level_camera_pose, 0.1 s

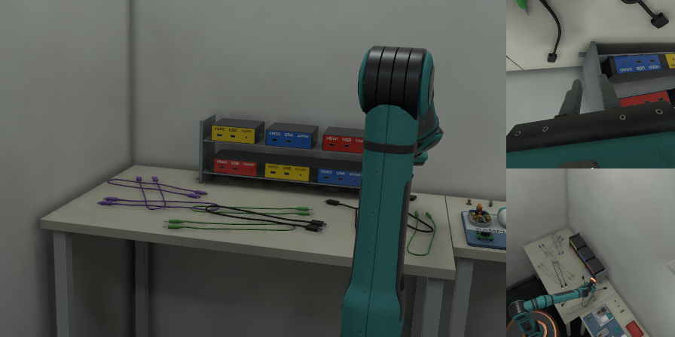R 408 451 1785, -11 65 76, -99 0 -15, 30. Camera 565, 1 25 97, 100 -4 0
R602613696489565576401500485030

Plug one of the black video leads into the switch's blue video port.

R591606688463564567412501452030
